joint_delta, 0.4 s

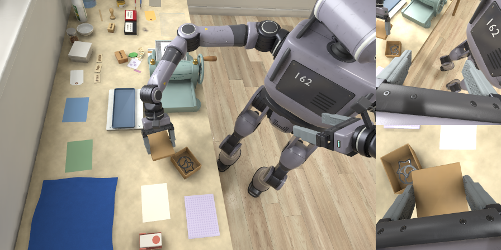R joints 77 55 -86 72 -67 57 -53, 572 -320 86, 30 49 -82, 86 -51 1, 86. L joints 96 29 -59 88 -48 90 -41, 378 43 407, -32 -68 -66, -91 42 0, 94. Torso joints 363. Camera 882 -49 911, -47 -26 -85, -62 78 10

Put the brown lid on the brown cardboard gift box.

R493481501594486508491494
